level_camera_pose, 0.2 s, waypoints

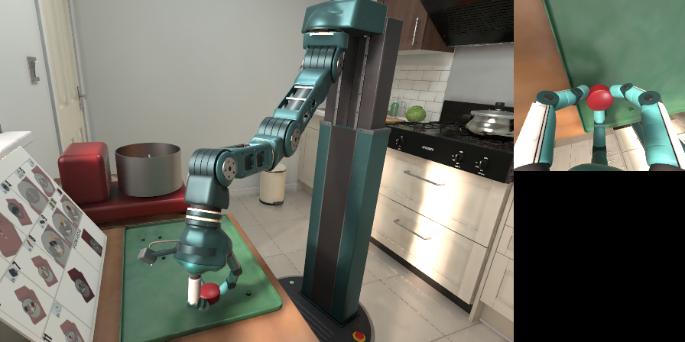R -73 398 471, 5 98 21, 22 -21 95, 37, tips 0 -26 152, 23 14 152, -23 13 152. Base. Camera 445, 1 31 95, 100 -4 0
R482599368505598521522479595037t500500500i500500500m500500500 B500500500

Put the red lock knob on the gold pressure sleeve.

R482595368505598520522479595021t500511496i486492494m514492494 B500500499
